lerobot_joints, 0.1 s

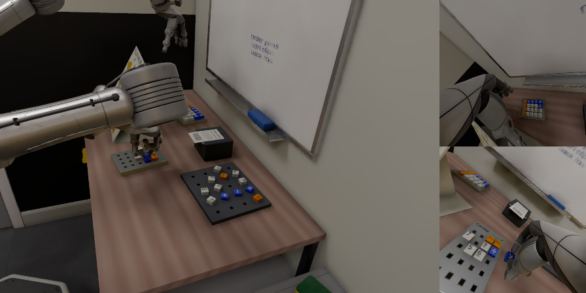R joints 99 44 -105 130 49 -79 125, 574 -40 835, 3 0 -100, 99 -14 3, 5, tips 17 35 122, 19 66 124, 7 47 72, -11 45 64. L joints 116 41 -96 47 -91 82 -122, 799 162 1113, 0 0 -100, -87 -50 0, 104, tips 9 10 133, 25 -112 135, 6 -113 135, -11 -113 131. Torso joints 568. Base. Camera 214 -817 1379, 56 65 -51, 79 -61 8
{"right_j1.pos": 99.4, "right_j2.pos": 44.0, "right_j3.pos": -104.5, "right_j4.pos": 129.9, "right_j5.pos": 49.4, "right_j6.pos": -78.8, "right_j7.pos": 124.9, "right_grip.pos": 5, "right_thumb_x.pos": 17.1, "right_thumb_y.pos": 35.1, "right_thumb_z.pos": 122.4, "right_index_x.pos": 18.8, "right_index_y.pos": 65.7, "right_index_z.pos": 123.5, "right_middle_x.pos": 7.1, "right_middle_y.pos": 47.2, "right_middle_z.pos": 72.5, "right_ring_x.pos": -10.6, "right_ring_y.pos": 44.7, "right_ring_z.pos": 64.0, "left_j1.pos": 115.7, "left_j2.pos": 41.0, "left_j3.pos": -95.5, "left_j4.pos": 47.0, "left_j5.pos": -91.3, "left_j6.pos": 81.5, "left_j7.pos": -122.4, "left_grip.pos": 100, "left_thumb_x.pos": 8.8, "left_thumb_y.pos": 9.9, "left_thumb_z.pos": 133.1, "left_index_x.pos": 24.9, "left_index_y.pos": -112.5, "left_index_z.pos": 134.8, "left_middle_x.pos": 6.5, "left_middle_y.pos": -112.6, "left_middle_z.pos": 135.3, "left_ring_x.pos": -11.4, "left_ring_y.pos": -113.3, "left_ring_z.pos": 131.3, "t1.pos": 568.5, "forward.pos": 0.0, "left.pos": 0.0, "turn_left.pos": 0.0}

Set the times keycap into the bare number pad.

{"right_j1.pos": 99.0, "right_j2.pos": 38.7, "right_j3.pos": -103.7, "right_j4.pos": 128.0, "right_j5.pos": 50.3, "right_j6.pos": -81.5, "right_j7.pos": 129.0, "right_grip.pos": 0, "right_thumb_x.pos": 18.0, "right_thumb_y.pos": 40.0, "right_thumb_z.pos": 120.9, "right_index_x.pos": 19.4, "right_index_y.pos": 61.7, "right_index_z.pos": 121.9, "right_middle_x.pos": 7.1, "right_middle_y.pos": 47.2, "right_middle_z.pos": 72.4, "right_ring_x.pos": -10.5, "right_ring_y.pos": 44.7, "right_ring_z.pos": 63.9, "left_j1.pos": 115.7, "left_j2.pos": 40.9, "left_j3.pos": -95.5, "left_j4.pos": 47.0, "left_j5.pos": -91.4, "left_j6.pos": 81.5, "left_j7.pos": -122.4, "left_grip.pos": 100, "left_thumb_x.pos": 8.8, "left_thumb_y.pos": 9.9, "left_thumb_z.pos": 133.1, "left_index_x.pos": 24.9, "left_index_y.pos": -112.5, "left_index_z.pos": 134.8, "left_middle_x.pos": 6.5, "left_middle_y.pos": -112.5, "left_middle_z.pos": 135.3, "left_ring_x.pos": -11.4, "left_ring_y.pos": -113.3, "left_ring_z.pos": 131.3, "t1.pos": 568.9, "forward.pos": 0.0, "left.pos": -0.1, "turn_left.pos": 0.0}
